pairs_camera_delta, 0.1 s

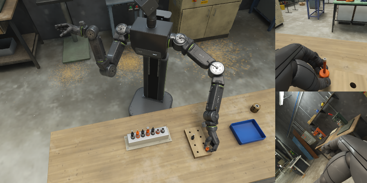R -479 -371 1185, -87 40 -28, -49 -71 51, 81, tips 13 -10 103, 18 89 104, 3 90 105, -11 90 102, -24 88 86. L 423 349 1183, -45 82 35, -68 -57 47, 13, tips 12 -27 104, 20 -52 105, 5 -53 105, -9 -34 54, -18 -33 48. Base. Camera 1209, -4 -61 -79

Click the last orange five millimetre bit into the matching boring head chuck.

R: position x=+0 y=+0 z=+0 rotation rx=-0.1 ry=+0.1 rz=-0.1 | L: position x=+0 y=-3 z=-4 grip=-13 thumb thumb_x=+2 thumb_y=-15 thumb_z=-5 index index_x=-1 index_y=+7 index_z=-3 middle middle_x=+0 middle_y=+6 middle_z=-3 ring ring_x=+0 ring_y=+0 ring_z=-2 little little_x=+1 little_y=-1 little_z=-2 | base forward=+0 left=+0 turn_left=+0.0
